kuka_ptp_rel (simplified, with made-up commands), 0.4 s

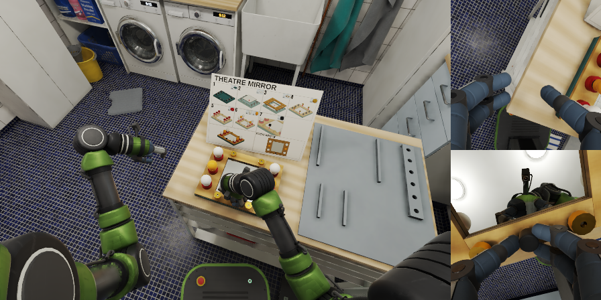R joints -27 -11 119 20 -73 150, 388 -24 47, 0 0 -100, -54 -84 0, 12, tips 0 -14 144, 12 15 146, -12 15 146. L joints 21 5 115 59 -109 94, 509 250 147, 28 -19 -94, 5 -98 21, 32, tips 0 25 146, 12 -24 147, -12 -24 146. Torso joints 675. Base. Head 0 57. Camera 102 1 827, 54 0 -84, 0 -100 0

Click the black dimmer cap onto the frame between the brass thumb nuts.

R: PTP_REL {A1 -0.09, A2 0.07, A3 0.22, A4 -0.08, A5 -0.24, A6 0.18}
R: GRIP(0.0)
R: SET_thumb({thumb_x 0.0, thumb_y -1.2, thumb_z -0.3})
L: GRIP(31.7)
